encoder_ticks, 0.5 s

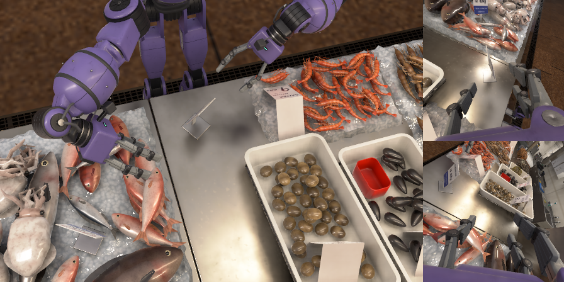R joints 114 29 121 44 115 112 -147, 695 -289 1329, 26 75 -61, 85 12 51, 80. L joints 50 55 -19 122 -89 76 13, 471 41 1212, 20 -70 -68, -80 -52 31, 80. Torso joints 545. Camera 1158 -373 2509, -35 20 -91, 29 95 10
3342,2378,3423,2551,3362,3326,376,80,2615,2675,1836,3431,1034,2909,2195,80,545

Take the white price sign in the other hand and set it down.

done
